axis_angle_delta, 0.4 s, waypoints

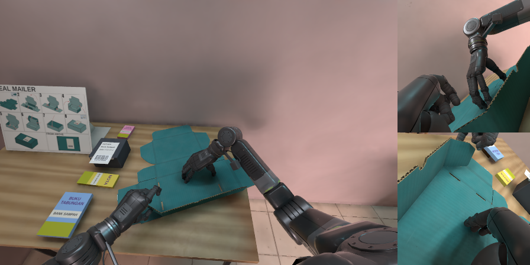R 428 -165 15, 2 3 -100, 9 100 3, 96, tips 15 -11 123, 21 106 124, 4 106 126, -13 107 122, -28 104 102. L 360 16 65, 39 -55 -74, -42 61 -67, 31, tips 16 -15 107, 16 -79 107, 6 -44 75, -10 -40 66, -21 -39 59. Base. Camera 74 -27 612, 69 -25 -68, -34 -94 1

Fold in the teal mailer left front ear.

right position: -0.2 -0.1 -1.1; rotation: -0.87 0.49 -0.11 2.0; gripper: 8.7; thumb: 0.0 0.3 0.1; index: 0.0 0.0 0.0; middle: 0.0 -0.5 0.1
left position: 0.1 -7.0 0.5; rotation: -0.01 0.01 -1.00 22.6; gripper: 3.0; thumb: 0.0 -0.1 -0.1; index: -0.1 0.1 0.0; middle: 0.0 0.0 0.0; ring: 0.0 0.0 0.0; little: 0.1 0.0 0.1
base: 0.0 0.0 0.0
